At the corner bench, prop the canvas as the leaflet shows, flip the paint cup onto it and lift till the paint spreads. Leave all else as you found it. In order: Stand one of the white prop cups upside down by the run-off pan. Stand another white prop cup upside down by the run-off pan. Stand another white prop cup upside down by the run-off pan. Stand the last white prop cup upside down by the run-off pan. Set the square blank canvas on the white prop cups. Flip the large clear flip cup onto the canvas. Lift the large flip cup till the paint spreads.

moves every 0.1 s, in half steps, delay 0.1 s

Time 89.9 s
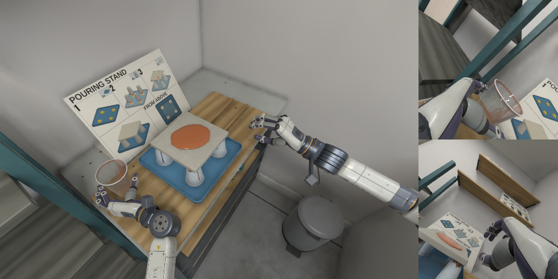C550 R539615355422542545463409521034t515522624i524571626m506572625r490540566l479539559e655633288 L427644325457512590590500543096t515511623i521400626m504394626r487394622l472396602e474654213

L499500498
hold
L503498493
L510498482
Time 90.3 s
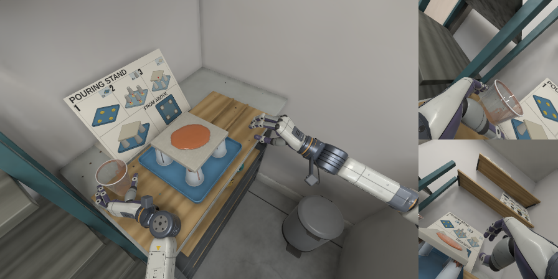C550 R539615355422542545463409521034t515522624i524571626m506572625r490540566l479539559e655633288 L428644324457512590590500543096t515511623i521400626m504394626r487394622l472396602e474654212

L518496465
L525492446
L530486436e496524443
L533476429e495520441
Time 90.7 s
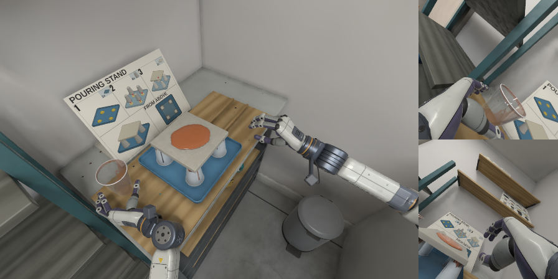C550 R539615355421542545463409521034t515522624i524571626m506572625r490540566l479539559e655633288 L432643314457512590590500543096t515511623i521400626m504394626r487394622l472396602e474659204

L534462431e497516447
L533446433e498514456
L531430434e494508468
L529420438
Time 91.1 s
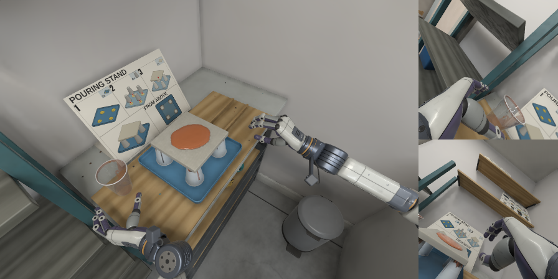C550 R539615355421542545463409521034t515522624i524571626m506572625r490540566l479539559e655633288 L439632300457512590590500543096t515511623i521400626m504394626r487394622l472396602e473662194

L524424449
L519438459
L513460475
L507482488
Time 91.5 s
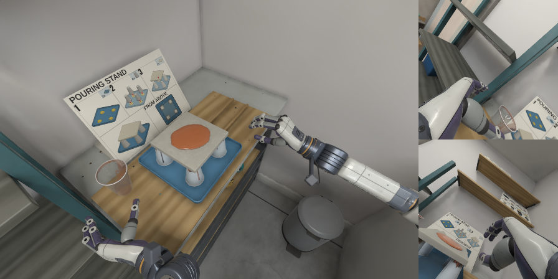C550 R539615355421542545463409521034t515522624i524571626m506572625r490540566l479539559e655633288 L443620291457513590590500543096t515511623i521400626m504394626r487394622l472396602e473662193

hold
hold
hold
hold
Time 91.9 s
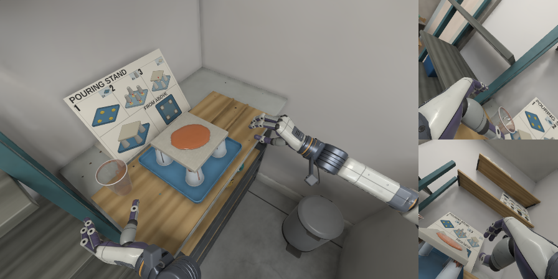C550 R539615355422542545463409521034t515522624i524571626m506572625r490540566l479539559e655633288 L443619291457512590590500543096t515511623i521400626m504394626r487394622l472396602e473662193

hold
hold
hold
hold
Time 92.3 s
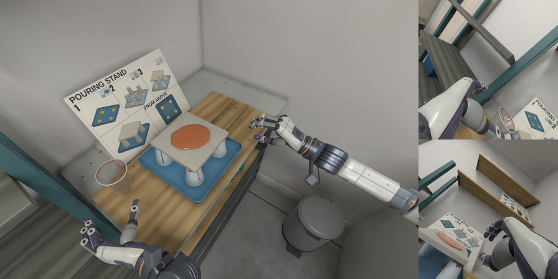C550 R539615355422542545463409521034t515522624i524571626m506572625r490540566l479539559e655633288 L443619291457512590590500543096t515511623i521400626m504394626r487394622l472396602e473662193

hold
hold
hold
hold
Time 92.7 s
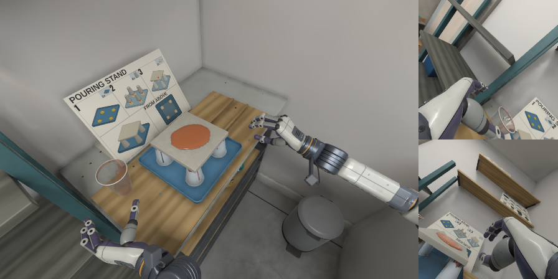C550 R539615355422542545463409521034t515522624i524571626m506572625r490540566l479539559e655633288 L443619291457512590590500543096t515511623i521399626m504394626r487394622l472396602e473662193

hold
hold
hold
hold
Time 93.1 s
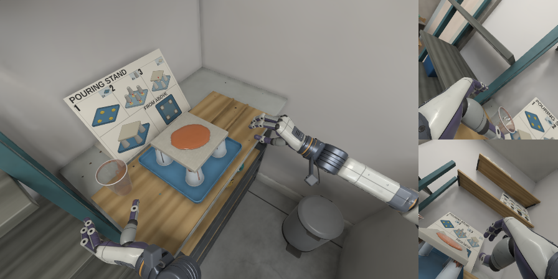C550 R539615355422542545463409521034t515522624i524571626m506572625r490540566l479539559e655633288 L443619291457512590590500543096t515511623i521399626m504394626r487394622l472396602e473662193

done
